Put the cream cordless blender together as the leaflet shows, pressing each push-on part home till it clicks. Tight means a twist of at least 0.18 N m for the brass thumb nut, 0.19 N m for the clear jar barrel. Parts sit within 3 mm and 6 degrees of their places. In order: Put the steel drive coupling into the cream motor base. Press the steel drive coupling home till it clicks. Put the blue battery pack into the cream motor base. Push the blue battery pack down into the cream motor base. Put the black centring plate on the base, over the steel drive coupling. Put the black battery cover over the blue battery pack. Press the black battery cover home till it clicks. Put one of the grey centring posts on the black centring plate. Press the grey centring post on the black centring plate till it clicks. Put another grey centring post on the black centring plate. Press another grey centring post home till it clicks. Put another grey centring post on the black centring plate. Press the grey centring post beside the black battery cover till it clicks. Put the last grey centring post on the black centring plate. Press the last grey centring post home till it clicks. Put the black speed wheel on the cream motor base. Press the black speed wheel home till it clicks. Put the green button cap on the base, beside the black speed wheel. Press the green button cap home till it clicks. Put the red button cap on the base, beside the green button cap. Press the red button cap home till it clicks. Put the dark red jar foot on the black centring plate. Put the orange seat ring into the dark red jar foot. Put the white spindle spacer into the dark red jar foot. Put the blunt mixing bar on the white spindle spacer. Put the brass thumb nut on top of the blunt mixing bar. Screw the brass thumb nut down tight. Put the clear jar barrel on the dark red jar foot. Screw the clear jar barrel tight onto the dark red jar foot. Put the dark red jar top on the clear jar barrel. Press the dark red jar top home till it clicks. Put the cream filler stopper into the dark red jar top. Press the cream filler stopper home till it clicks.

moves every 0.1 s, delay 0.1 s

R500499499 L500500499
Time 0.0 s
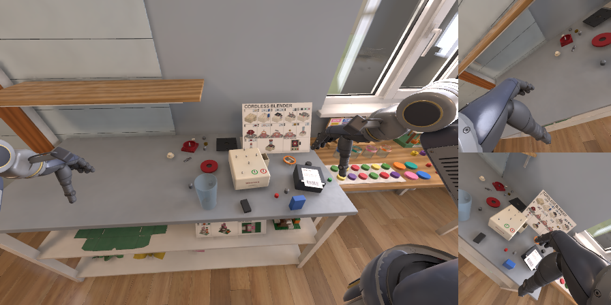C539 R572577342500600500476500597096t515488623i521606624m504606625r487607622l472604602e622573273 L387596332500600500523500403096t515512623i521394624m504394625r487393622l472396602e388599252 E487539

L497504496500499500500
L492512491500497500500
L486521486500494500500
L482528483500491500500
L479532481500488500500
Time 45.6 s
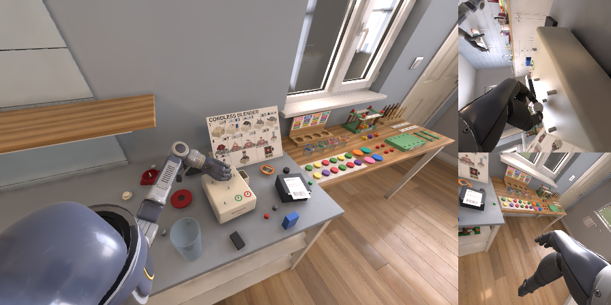C539 R628576268500600500546500589096t515488623i521606624m504606625r487607622l472604602e621573184 L498633378555565553430501572009t515472624i516438625m506456569r490460561l479460555e434620302 E528539

L505491494491492508500t501487497m500500497l500499498
L505494496490490509500
L505496497490490508500m500500497r499499498l500499498e498492511
L504497497489490508500
L503497497488490508500
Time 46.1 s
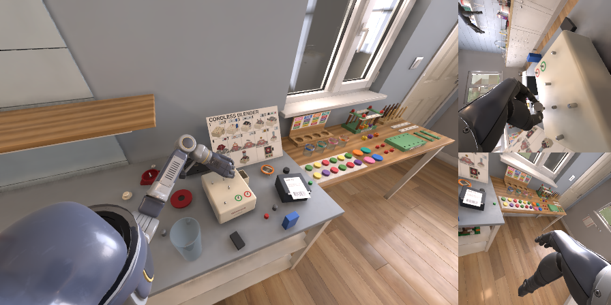C539 R628576268500600500546500589096t515488623i521606624m504606625r487607622l472604602e621573184 L500630375536580548420500559010t515472624i516438625m507456565r490459557l478459552e434617306 E528539

L503497497488490507500m500499499r500498499
L503498498488490507500
L504499498488491507500
L503499498488491506500
L502499499488490505500
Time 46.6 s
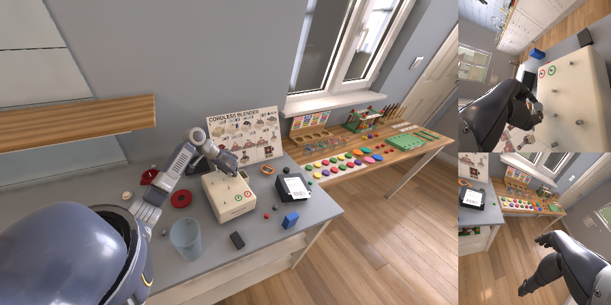C539 R628576268500600500546500589096t515488623i521606624m504606625r487607622l472604602e621573184 L502629374516593532410500543010t515472624i516438625m507455563r490457556l478458551e435612313 E528539

L502499500488490505500
L502499499487490504500
L502499499487490504500
L502500500487490504500
L502500500487490503500
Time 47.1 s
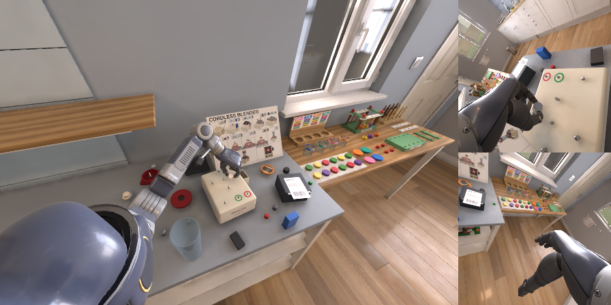C539 R628576268500600500546500589096t515488623i521606624m504606625r487607622l472604602e621573183 L503630373503599510403500525010t515472624i516438625m507455563r490457556l478458551e439608319 E528539

L501501500487490502500
L500501500487490501500
L501501500486490501500e504492507
L501501500486491501500
L500501500487491500500
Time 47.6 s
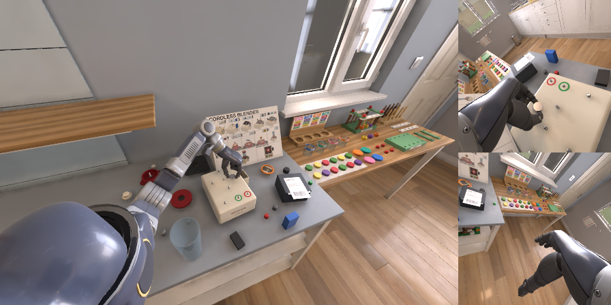C539 R628576268500600500546500589096t515488623i521606624m504606625r487607622l472604602e621573183 L504630372500599483400501505010t515472624i516438625m507455563r490457556l478458551e442604323 E528539

L500502500487490500500
L500502500486490499500
L499503500486490499500
L499503500487490498500
L499503500487490498500
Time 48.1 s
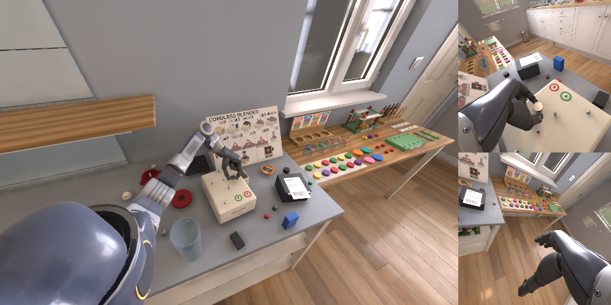C539 R628576268500600500546500589096t515488623i521606624m504606625r487607622l472604602e620573183 L504632372506590458401500486010t515472624i516438625m507455563r490457556l478458551e444603325 E528539

L499504500487491497500
L499506499488491497500
L498507499490492497500
L498507499494495498500
L499506499
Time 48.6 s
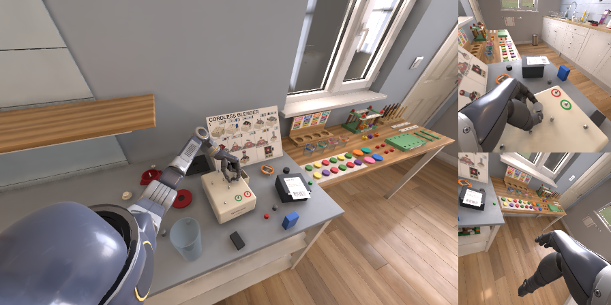C539 R628576268500600500546500589096t515488623i521606624m504606625r487607622l472604602e620573183 L505634371520578440405500469010t515472624i516438625m507455563r490457556l478458551e446605324 E528539

hold
hold
Lt500489497i501511496
Lt500493498i501507498
L499500500t500494499i501506499m500500501r500500501
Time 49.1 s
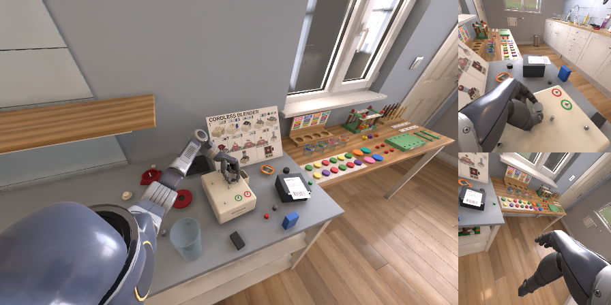C539 R628576268500600500546500589096t515488623i521606624m504606625r487607622l472604602e620573183 L505636371521576439405500467010t515472624i515438625m507455563r490457556l478458551e446605323 E528539

L499501500l501500501
L499502499i501507498m500500502
Lt499493498i501508497
Lt499491498i501510497m499500500
L500502499t499490497i501511497m500500499l500500499
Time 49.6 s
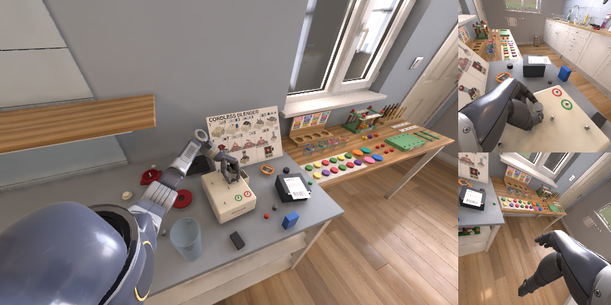C539 R628576268500600500546500589096t515488623i521606624m504606625r487607622l472604602e621573184 L505636372521577439405501467011t516472624i516437625m507455564r490457557l479458552e446605324 E528539

Lt499488497i502512497r500500499
L499500499t499487496i502513496m500500499
hold
hold
hold
L499499499
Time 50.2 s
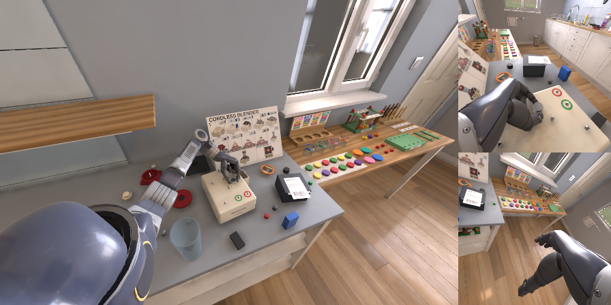C539 R628576268500600500546500589096t515488623i521606624m504606625r487607622l472604602e621573184 L505636371521577439405500467010t516471624i515438625m506455563r490457556l478458551e446605324 E528539

hold
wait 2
Lt500488497
L500500499t500494499i501506499
L500501499t500501500i500499500
L499502499t500502500i500498500
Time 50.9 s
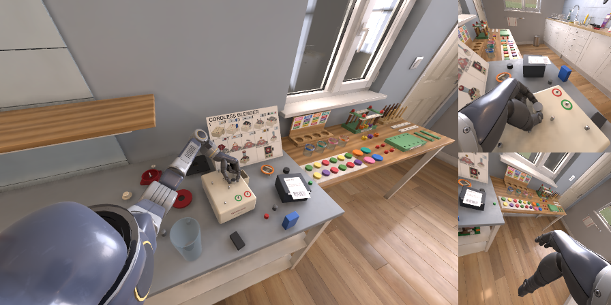C539 R628576268500600500546500589096t515488623i521606624m504606625r487607622l472604602e621573183 L505636371521577439405500467011t515472624i515437626m506455563r490457556l478458551e446605323 E528539

Lt500503500i500498500
Lt499504500i499496500
Lt499510500i499489500m500501503r500501502l500501501
Lt499512500i499486499m500503504r500503504l500501503
Lt499512500i500486499m500501507r500502506l500501503
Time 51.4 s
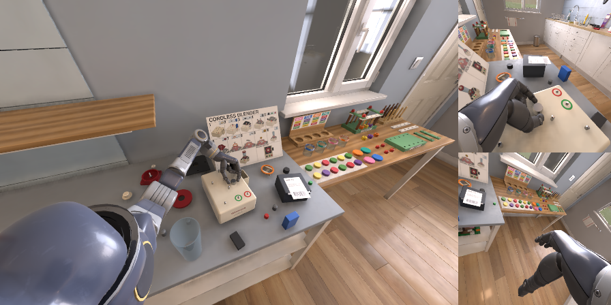C539 R628576268500600500546500589096t515488623i521606624m504606625r487607622l472604602e621573184 L505636372521577439405501467019t516478624i515431625m506456565r490458557l478459552e446605324 E528539

Lt499509500i500490499m500500506r500501504l501502506
Lt498506500i500494500m500499506l500500503
Lt498497501i500501501m500499504r500500504l501501505
Lt499489499i501509500m500500501r500500502l500500501
L499498499t499483498i501515499m500500497r500499499l501500498
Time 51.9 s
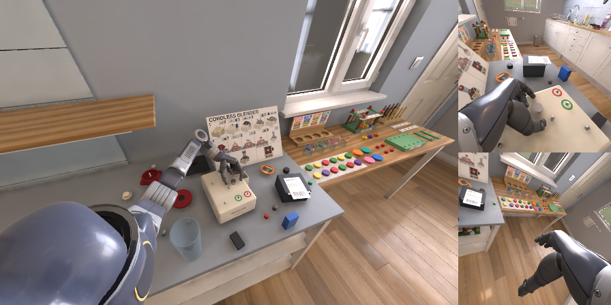C539 R628576268500600500546500589096t515488623i521606624m504606625r487607622l472604602e620573184 L505636372521577439405500467032t516485624i515420625m506456573r490460564l479461558e446605324 E528539

L500493499t500484497i501514498r500500497l501500497
L500487498502500500500t500490498i500511498m500500497r500500497l501499497
L500484498506500502500t499510502i499492502m500500502r500501503l500501502
L500486497510500504500m500501503r500501503
L500490496514500504500m500500504
